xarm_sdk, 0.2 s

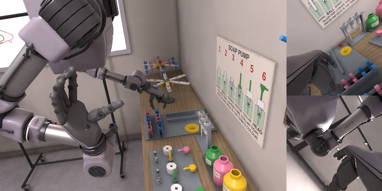R 70 -301 586, 60 -29 75, -75 12 65, 96, tips 15 -12 123, 26 105 124, 5 106 125, -16 106 122, -40 102 103. L 237 388 132, 0 0 -100, -100 5 0, 32, tips 15 -14 125, 23 -77 126, 5 -44 74, -11 -40 66, -27 -37 59. Base. Camera 177 -692 747, -2 90 -44, 99 -5 -14
right.set_servo_cartesian([70.2, -301.3, 585.9, 41.1, -8.1, 73.7])
right.set_gripper_position(850)
right.move_thumb(15.0, -12.1, 123.1)
right.move_index(25.9, 105.5, 124.4)
right.move_middle(5.0, 106.4, 125.3)
right.move_ring(-16.1, 106.2, 121.7)
right.move_little(-39.7, 102.0, 103.2)
left.set_servo_cartesian([236.6, 388.4, 132.2, 180.0, -0.1, -92.7])
left.set_gripper_position(281)
left.move_thumb(15.0, -13.8, 124.6)
left.move_index(23.2, -77.4, 126.0)
left.move_middle(5.0, -43.6, 74.3)
left.move_ring(-11.3, -40.0, 66.0)
left.move_little(-27.0, -37.2, 59.2)
base.move(0.0, 0.0, 0.0)

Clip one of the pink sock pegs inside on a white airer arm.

right.set_servo_cartesian([70.2, -301.4, 586.1, 41.1, -8.0, 73.8])
right.move_thumb(15.0, -12.0, 123.1)
right.move_index(25.9, 105.4, 124.4)
right.move_middle(5.0, 106.3, 125.3)
right.move_ring(-16.1, 106.2, 121.8)
left.set_servo_cartesian([225.2, 360.8, 118.2, 180.0, -0.1, -79.2])
left.set_gripper_position(238)
left.move_thumb(15.0, -18.8, 123.6)
left.move_index(22.2, -70.4, 125.0)
left.move_middle(5.0, -43.6, 73.3)
left.move_ring(-11.3, -40.0, 65.0)
left.move_little(-27.3, -37.5, 58.7)
base.move(0.1, 0.1, 0.0)
